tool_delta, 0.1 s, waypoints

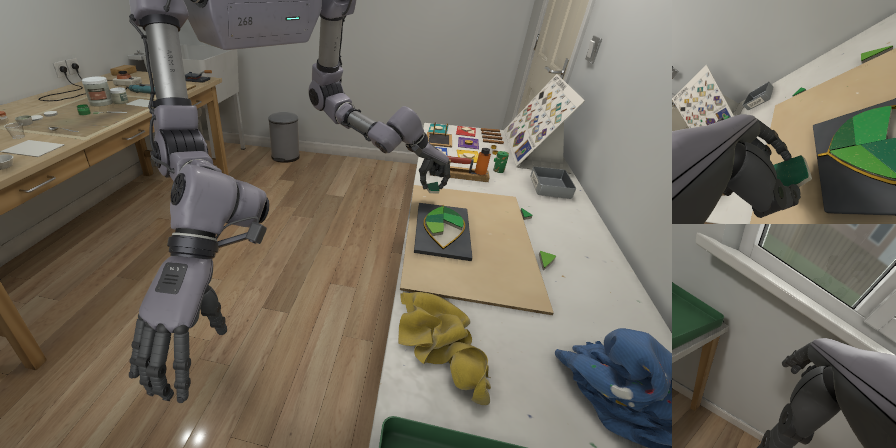R -178 446 348, 7 99 -12, -25 -10 -96, 96, tips 15 -12 123, 26 105 124, 5 106 125, -16 106 122, -40 102 103. L 306 546 1067, 2 100 0, -98 2 -20, 18, tips 15 -24 124, 23 -70 125, 5 -44 65, -12 -41 57, -27 -39 53. Base. Camera 620, 1 55 84, 100 -2 0

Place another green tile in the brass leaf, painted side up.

R500500501500500500500 L555505501500499470485t501493499i500506498m500499499r500499500l500499499 B500500500
